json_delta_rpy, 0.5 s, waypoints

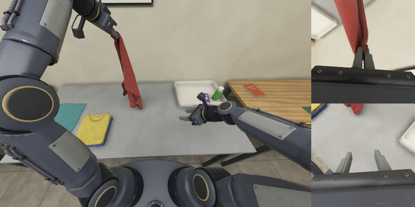R 368 -159 234, 46 50 -73, 74 -68 0, 53. L 590 184 549, 66 -22 -72, 53 81 24, 3. Base. Head 0 50. Camera 49 0 710, 64 0 -77, 0 -100 0

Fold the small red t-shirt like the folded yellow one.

{"right": {"position": {"x": -11.4, "y": -12.3, "z": -15.3}, "rotation": {"roll": -0.7, "pitch": 0.5, "yaw": 1.8}, "grip": 0.51}, "left": {"position": {"x": 20.1, "y": 6.4, "z": 0.0}, "rotation": {"roll": -15.0, "pitch": 0.6, "yaw": 8.7}, "grip": 0.05}, "head": {"pan": 0.1, "tilt": -0.2}}
